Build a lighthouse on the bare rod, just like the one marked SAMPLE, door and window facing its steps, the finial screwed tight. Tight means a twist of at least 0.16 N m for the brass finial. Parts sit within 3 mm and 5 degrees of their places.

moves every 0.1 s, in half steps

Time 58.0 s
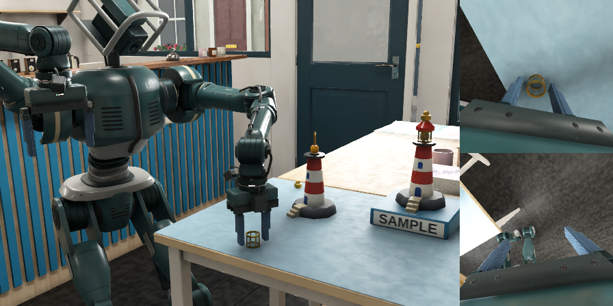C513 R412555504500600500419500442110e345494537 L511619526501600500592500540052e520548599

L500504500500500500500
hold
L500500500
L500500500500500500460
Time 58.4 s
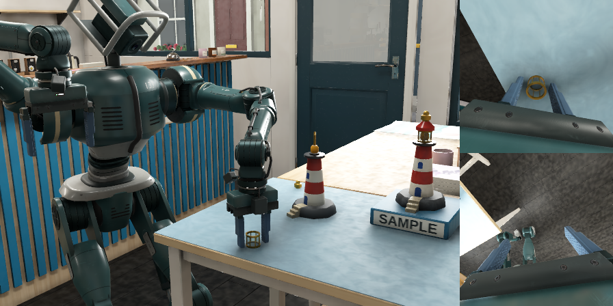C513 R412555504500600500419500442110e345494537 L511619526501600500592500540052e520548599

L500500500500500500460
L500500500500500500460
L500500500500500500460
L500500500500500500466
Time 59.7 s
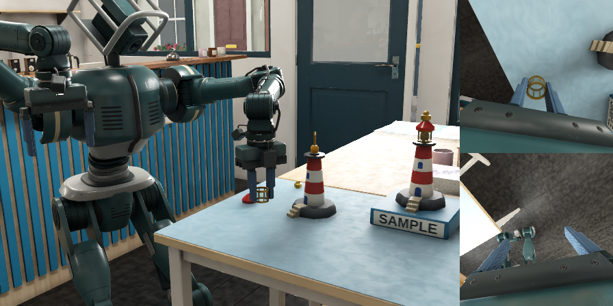C513 R412555504500600500419500442110e345494537 L518592535501600499592500540033e527535608

L555410566e537460567
L559416571e533462573
L563420573e528466571
L563420573e522470569
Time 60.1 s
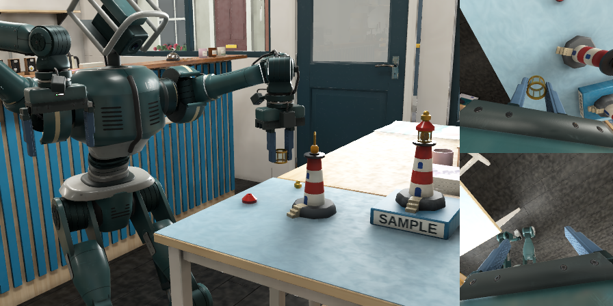C513 R412555504500600500419500442110e345494537 L531573551500600499592500540033e534526624

L564422575e520476569
L568434580e517482572
L574450586e516492575
L571472585e514502571
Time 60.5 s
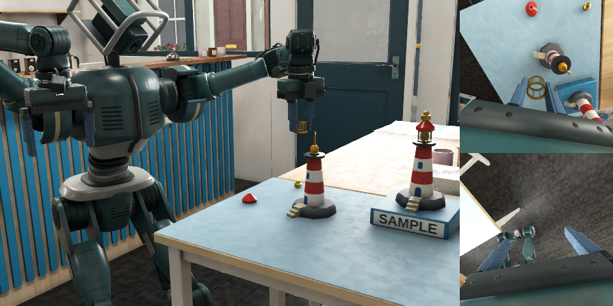C513 R412555504500600500419500442110e345494537 L546560569500600499592500540033e538522640

L566490579e513510565
L549500556e509512547
L529504534e504504525
L513504516e501500511
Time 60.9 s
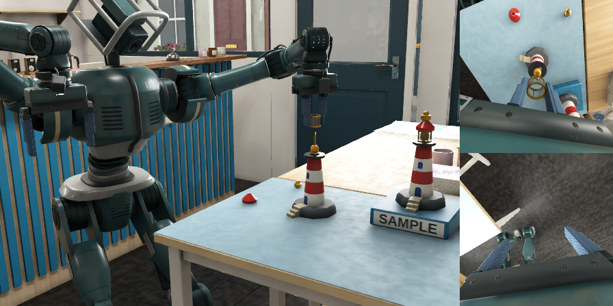C513 R412555504500600500419500442110e345494537 L555560580500600500592500540033e540524651

Le500502504
hold
hold
L502506499
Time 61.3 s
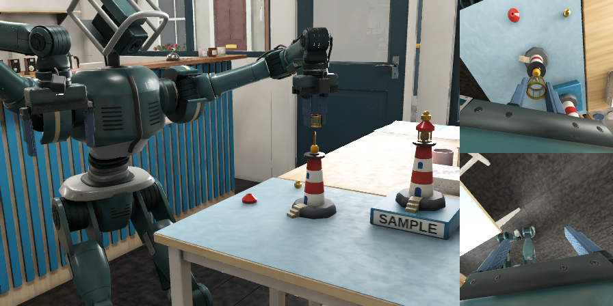C513 R412555504500600500419500442110e345494537 L555560580500600500592500540033e540525651

L502512499
L500516500
L500518500
L500522500
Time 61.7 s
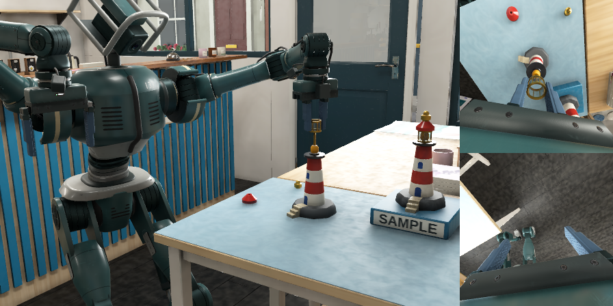C513 R412555504500600500419500442110e345494537 L555564580500600500592500540033e540526651

L499526498
L500540500
L500554500
L500552500
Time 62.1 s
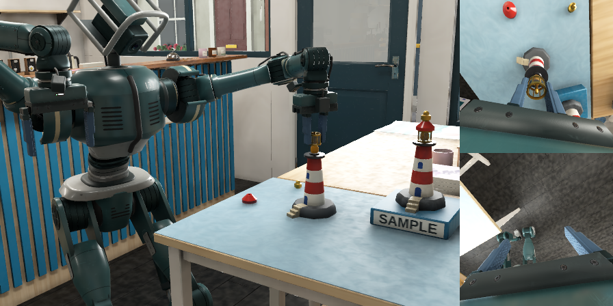C513 R412555504500600500419500442110e345494537 L555573580500600500592500540033e541530653

L500540500
L500526500
L500516500
hold
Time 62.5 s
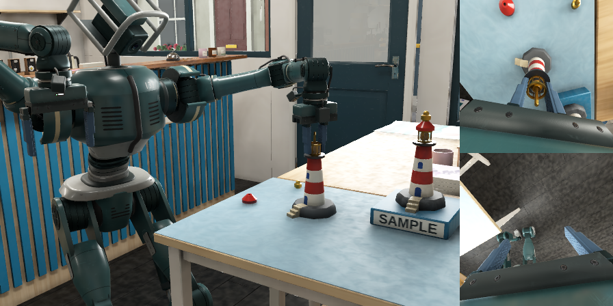C513 R412555504500600500419500442110e345494537 L555579580500600500592500540033e542532653

hold
hold
L500500500500500500529
hold
hold
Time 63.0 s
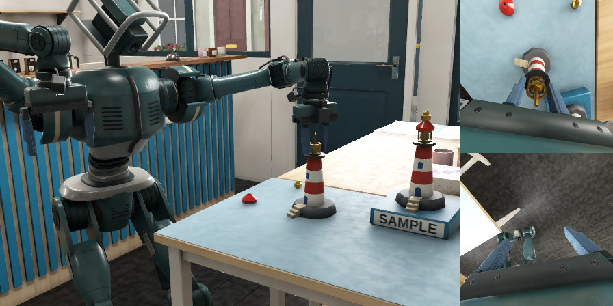C513 R412555504500600500419500442110e345494537 L555579580500600500592500540046e542532653

hold
hold
hold
L497498506
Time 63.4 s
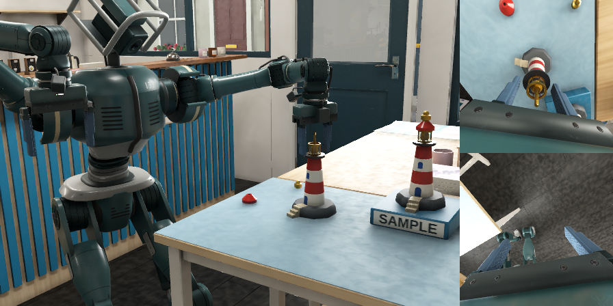C513 R412555504500600500419500442110e345494537 L555579580500600500592500540062e542532653

L490496521
L482490543e499496541
L473486566e496498565
L455498570500490500500
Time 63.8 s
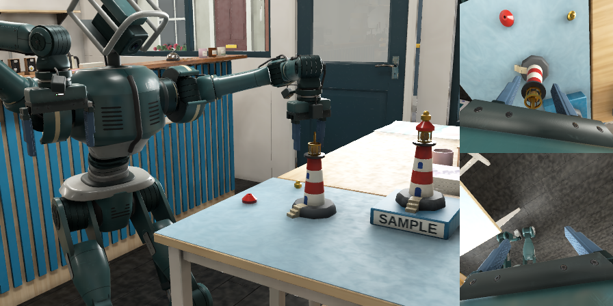C513 R412555504500600500419500442110e345494537 L551577589501600499592500540062e541532663

L434522559500476500500
L417544541501462502500
L408562527501452502500
L404572518501448502500
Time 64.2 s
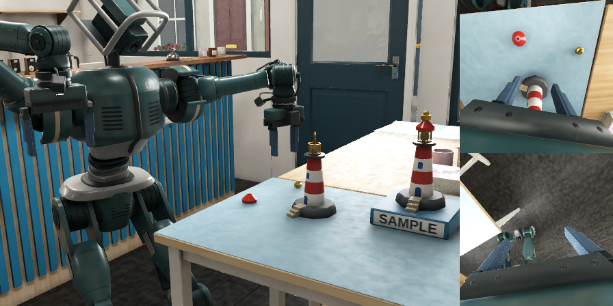C513 R412555504500600500419500442110e345494537 L534586599501600499578500562062e540537673

L404572514501448502500
L413572514501452502500
L425572512498458501500e503508485
L448564509498470501500
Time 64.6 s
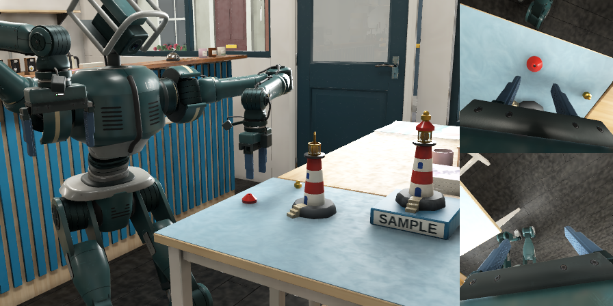C513 R412555504500600500419500442110e345494537 L515602601501600500551500586062e541539671

L475546504501486502500
L491530500501494502500
L497512499
hold
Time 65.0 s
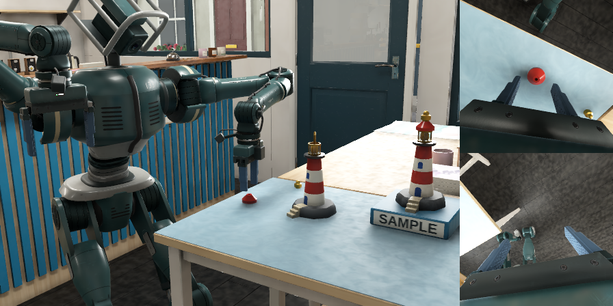C513 R412555504500600500419500442110e345494537 L512609602500600500545500589062e542541669

hold
hold
L502512499
L502526499
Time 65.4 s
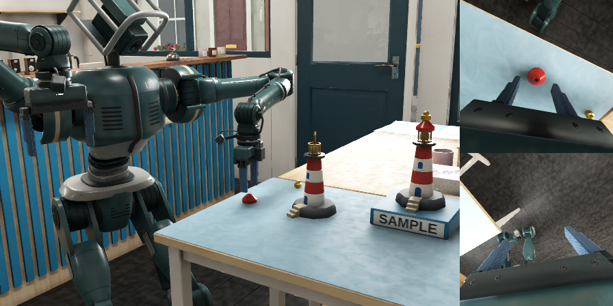C513 R412555504500600500419500442110e345494537 L512610602500600500545500589062e542541669

L500538500
L500542500
L499536503
L498526501
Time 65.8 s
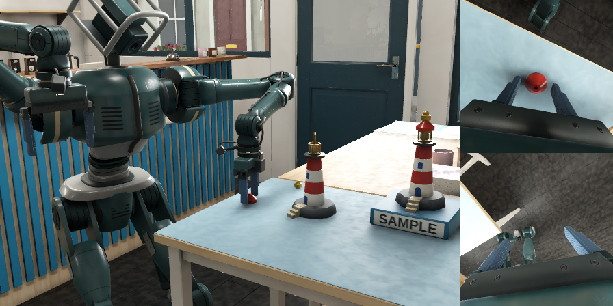C513 R412555504500600500419500442110e345494537 L512619602500600500545500589062e542544668

L500514500
hold
hold
L500500500
L500500500500502500460
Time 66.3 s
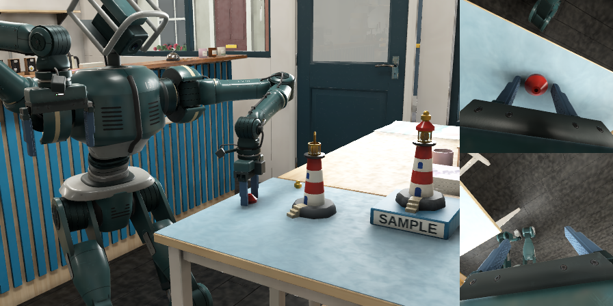C513 R412555504500600500419500442110e345494537 L512620602500600500545500589062e542545667

L500500500500502500460
L500500500500500500460
L500500500500498500460
L500500500500500500460
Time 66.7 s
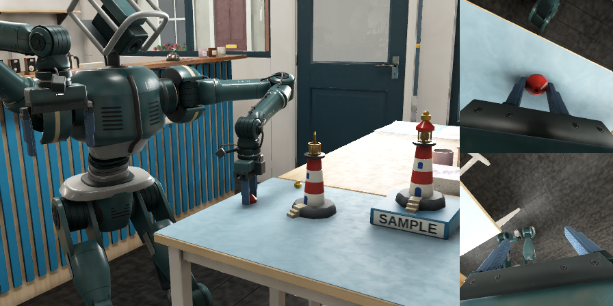C513 R412555504500600500419500442110e345494537 L512620602500600500545500589042e542545667

L500500500500500500490
L500498500500500500490
L500486500500500500490
L502466499
L507434496
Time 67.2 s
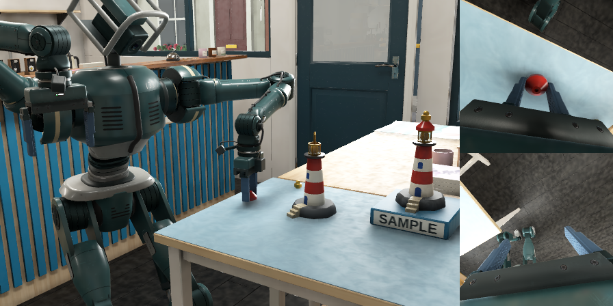C513 R412555504500600500419500442110e345494537 L512616602500600500545500589042e542544668

L514408493e497466515
L524394485
L535388480
L546388476
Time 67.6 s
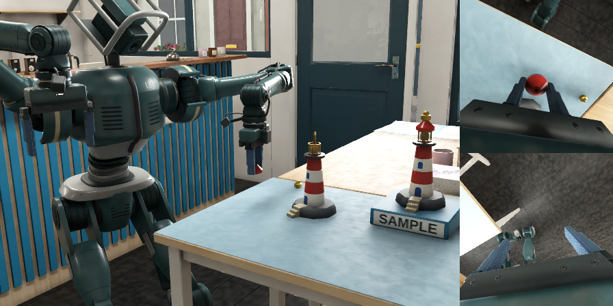C513 R412555504500600500419500442110e345494537 L517594599500600499545500589042e541537670

L555390471
L560394469
L564400467e497460468
L575412461e496460462
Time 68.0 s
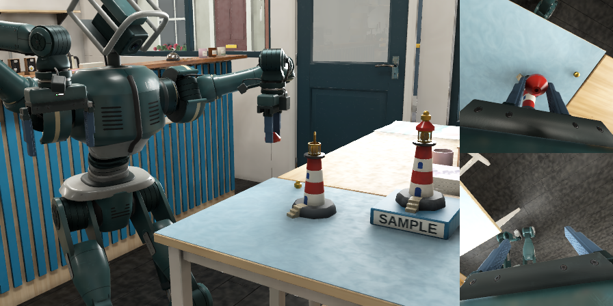C513 R412555504500600500419500442110e345494537 L530570593500600500545500589042e541530665

L585430456
L592460452
L589484454
L567500465
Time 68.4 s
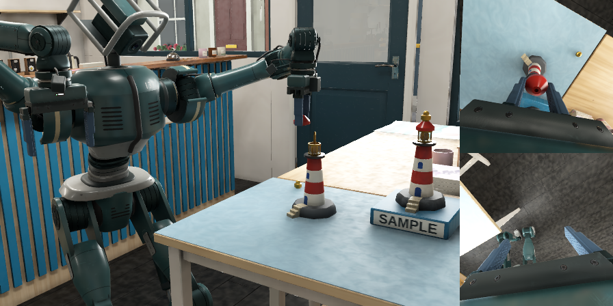C513 R412555504500600500419500442110e345494537 L549559583499600500545500589042e540525654

L543504478
L520504490
hold
hold
